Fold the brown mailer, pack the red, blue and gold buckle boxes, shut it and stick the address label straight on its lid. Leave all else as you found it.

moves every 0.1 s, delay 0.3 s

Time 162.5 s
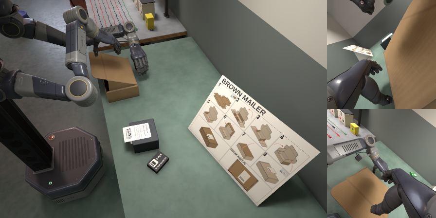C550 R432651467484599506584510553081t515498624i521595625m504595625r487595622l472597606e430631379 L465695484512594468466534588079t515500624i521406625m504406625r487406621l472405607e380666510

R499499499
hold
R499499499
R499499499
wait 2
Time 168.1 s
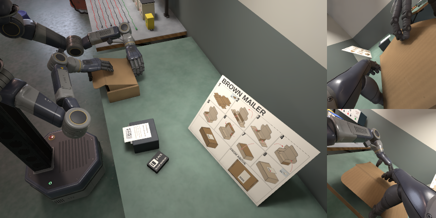C550 R421680462520594528581468549096t515484621i521603625m504604626r487604622l472602603e419659364 L460695483512594468466535587078t514500625i520406625m504406625r487406621l472405607e375671510

R517500505t499515505i500497501 Lt502500500
R517501505i500497501
R517501505500500501500 Lt503500500i502500501
R516502505499500502500
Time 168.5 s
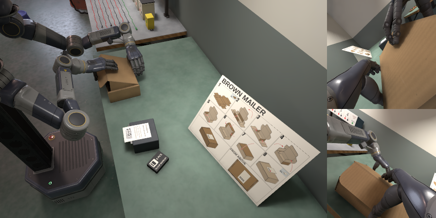C550 R427680465525592531579462547096t515486622i521602626m504604626r487600622l472600605e419658363 L460695483512594468466535587079t514500624i520407625m504406625r487406621l472405607e375671510

R515503504498500503500t500507502 Li502500500
R508504502497501505500t500508502i500498501m500498500r500499500l500499501
R502503500497501507500t500510502i500497501m500497500r500498500e505493505 Lt501495500i501500500m500501500
R499503500496501508500t500510502i500496501m500497500 Lt500489501i500503501m500503500
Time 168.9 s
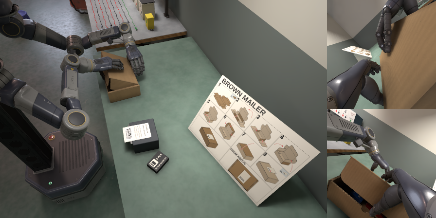C550 R434682467522593529580466548094t516493624i521600626m504603626r487599622l472599605e420656363 L460695483512594467466535587079t515500624i521407626m504406625r487406621l472405607e375671510

R498504499496501508500t500507501 Lt500488501i500504501
R497507499495501509500t500503500 Lt500494501
R497508499494501510500 Lt501501500i501502500
R496507498494501510500t499502501i499496501r500498500 Lt501504500m500499500
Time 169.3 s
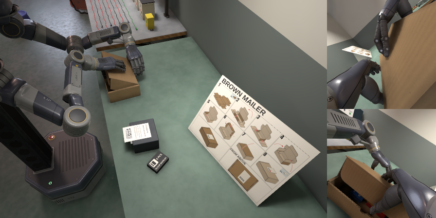C550 R434682466513596525584476549090t516497625i521601626m504602625r487599621l473597606e422654365 L460695483512594467466535587069t515492625i520408626m504409625r487406621l472405607e375671510

R495507498494501509500 Lt501505500i501501500
Rt499508502r500499500l499500500 Lt501504500i501500500
R497507499497501505500t500510502m499494501 Lt501504500m500499500
R494508498495502508500
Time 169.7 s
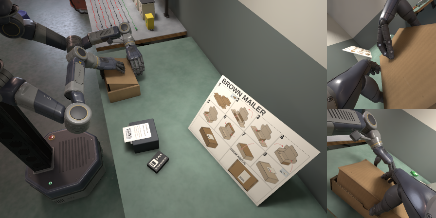C550 R433683466503598518586488549094t515493625i521601626m505605624r487599621l473597606e423652367 L460695482512594467466535587070t514493625i520408626m504408625r487406621l472405607e375671510

R491509497493502512500t500510501i500493501r500497501l500502499e504494509
R491509497492502514500t500505501i500494501m499493502r500497501l500503499 Lt501498500i501502500
R493506498492501513500t500497500i500500499m500494502r500501501l500505497 Lt501492500i501504500m500502500
R494504498495500509500t500491498i500506499m500495501r500504500l500506497 Lt500490500i501505500
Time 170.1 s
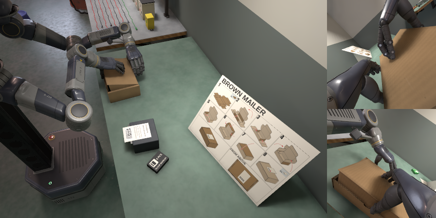C550 R431684465497599514588496548090t515499626i521600626m504608624r487601621l472595607e424651369 L460695482512594468466535587074t515497625i520408626m504408625r487406621l472405607e375671510

Rt500491498 Lt500495500i500503500
Rm499495501 Lt500502500i500501500m500499500
Rl500501500 Lt500506500i500499500
R497500499t500496499i500503499m499497502r500504500l500503498 L499498502t500507500i501498500
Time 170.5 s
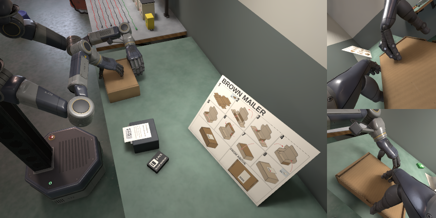C550 R430685465487599508588508547096t515493625i521603625m505607624r487603622l472601604e425650372 L460695482512594468466535587063t515488625i520411626m504409625r487406621l472405607e375672510

R499482496 L503487515t500505499i501498500m500499500
R501464490499501501500t500505500i500497500m500493501r500495500l500497502 L505475529t500504499i501498500
R505468475500502495500t500512501i500488501m500489500r500488500l500490505e501485481 L497469533t500505499i500497500m500498500l500502501
R508484462502503490500t500514501i500486500m500490499r500488500l500490505e493495463 L487470531
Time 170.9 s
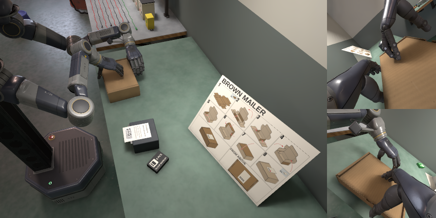C550 R429682464486599507588509547096t515489623i521605625m504605626r487606622l473602604e425648372 L460693485512594468466535587071t515495625i521409626m504408625r487406621l472405607e376670511

R506494472502503493500i500488500m500489500r500488500l500491503e493500472 L489480517m500499500
R501499490500501498500i500489500m500488500r500488500l500489502 L496493504
Ri500487500m500488500r500488500l500489500
Rt500502498i500488500m500488500r500488500
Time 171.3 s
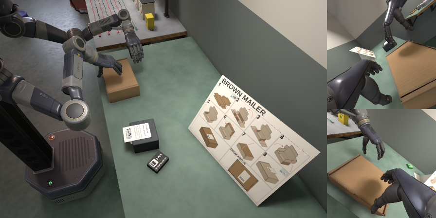C550 R433673452496599510590500543074t515502626i521590625m504592625r487592622l473590609e424645361 L458681497513594468466535587078t515500624i521406626m504406625r487406621l473407607e376664517

Rt500508499i500488500m500488500r500488500l499497498
Rt500511500i500489500m500488500r500488500l499493499
Rt500512500i500495500m500494500r500495500l499496500
R501498491501501497500t500512500i500496500m500495500r500495500l500495500 L496494505
